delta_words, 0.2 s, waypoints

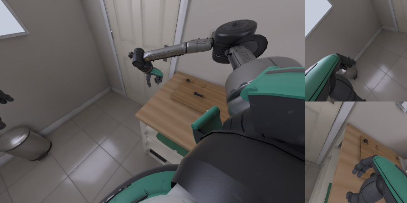R 14 397 517, -1 100 -1, 78 1 62, 43, tips 15 18 125, 24 76 126, 6 76 126, -10 40 66, -22 39 59. L -435 248 182, 0 100 0, 60 0 -80, 96, tips 15 12 123, 21 -106 124, 4 -106 125, -13 -107 122, -28 -104 102. Base. Head -37 46. Camera 527, 1 74 68, 100 -2 0

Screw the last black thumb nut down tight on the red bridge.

R right 45 down 8 away 30 tipaway 1 ccw 6 open 1t500500500i500500500m500500500r500500500l500500500 L left 1 B500500500 E500499
